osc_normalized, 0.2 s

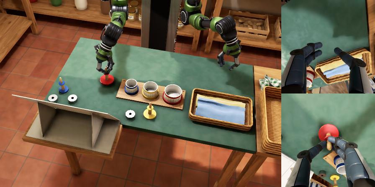R 499 -192 87, 0 0 -100, -83 56 0, 1, tips 0 -10 145, 12 8 147, -12 8 147. L 347 440 127, 0 0 -100, 50 86 0, 31, tips 0 25 145, 12 -23 146, -12 -23 147. Base. Camera 1524 223 1187, -63 -13 -76, -22 97 1

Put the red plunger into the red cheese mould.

[0.000, -0.001, 0.051, 0.000, 0.000, 0.000, 1.00, 0.000, 0.000, 0.000, 0.000, 0.000, 0.000, 0.000, 0.000, 0.000, 0.000, 0.000, 0.000, 0.000, 0.000, 0.000, 0.51, 0.000, 0.000, 0.000, 0.000, 0.000, 0.000, 0.000, 0.000, 0.000, 0.000, 0.000, 0.000]
